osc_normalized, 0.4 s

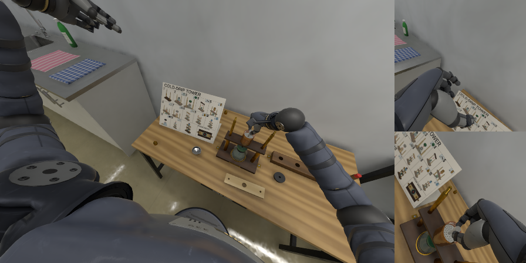R 551 -78 967, 2 1 -100, 91 42 2, 2, tips 16 35 124, 16 58 125, 7 45 63, -10 43 56, -22 41 51. L 478 422 1334, 59 -49 -64, -64 -77 0, 48, tips 15 -3 125, 15 -90 126, 6 -43 75, -10 -40 66, -21 -39 59. Base. Camera 118 26 1452, 56 21 -80, 35 -94 0

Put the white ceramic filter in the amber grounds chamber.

[-0.002, -0.001, -0.093, 0.000, 0.000, 0.000, 0.99, 0.000, 0.000, 0.000, 0.000, 0.000, 0.000, 0.000, 0.000, 0.000, 0.000, 0.000, 0.000, 0.000, 0.000, 0.000, 0.000, 0.000, 0.000, 0.000, 0.000, 0.000, 0.00, 0.000, 0.000, 0.000, 0.000, 0.000, 0.000, 0.000, 0.000, 0.000, 0.000, 0.000, 0.000, 0.000, 0.000, 0.000, 0.000, 0.000, 0.000]
